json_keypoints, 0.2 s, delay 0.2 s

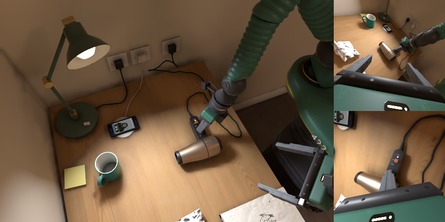R 458 -248 63, 31 -3 -95, -86 -44 -27, 0. L 409 15 280, 31 -67 -67, -79 -57 21, 110. Base. Camera 739 98 908, -20 -48 -86, -92 40 -1
{"right": {"points": [421.4, -244.9, 177.5, 466.9, -243.6, 66.0, 449.7, -252.4, 60.7]}, "left": {"points": [372.0, 96.1, 360.5, 357.5, -21.8, 293.3, 460.3, 52.8, 265.9]}, "base": [0.0, 0.0, 0.000]}

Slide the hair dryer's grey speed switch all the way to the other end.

{"right": {"points": [420.7, -258.9, 171.5, 466.0, -257.7, 60.0, 448.8, -266.5, 54.7]}, "left": {"points": [372.7, 95.6, 360.5, 358.2, -22.2, 293.2, 461.0, 52.5, 265.8]}, "base": [0.0, 0.1, 0.000]}
